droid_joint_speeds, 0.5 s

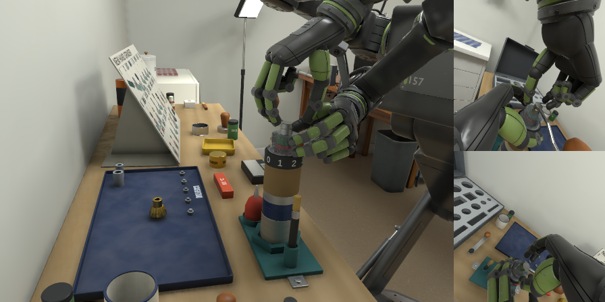R joints 110 6 -95 87 73 -94 98, 520 28 224, 1 0 -100, 94 -34 1, 36, tips 15 21 124, 24 72 126, 6 72 125, -10 40 67, -21 39 60. L joints 110 -1 -126 113 42 -109 -151, 516 24 182, 90 -23 -38, -30 -94 -16, 61, tips 15 -9 124, 24 -84 125, 7 -85 125, -10 -40 66, -22 -39 60. Torso joints 359. Base. Camera 859 405 350, -49 -80 -35, -86 51 3

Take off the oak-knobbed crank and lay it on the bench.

[-0.01, -0.01, -0.01, -0.02, -0.01, 0.01, 0.00, 0.77, 0.001, 0.017, -0.002, -0.001, -0.009, -0.002, 0.000, -0.009, -0.002, 0.000, 0.001, -0.002, 0.000, 0.000, 0.000, 0.00, 0.00, 0.00, 0.00, 0.00, 0.00, 0.00, 0.57, 0.000, -0.019, 0.000, -0.001, 0.020, 0.000, -0.001, 0.024, 0.000, 0.000, 0.000, 0.000, 0.000, 0.000, 0.000, 0.000, 0.000, 0.000, 0.000]
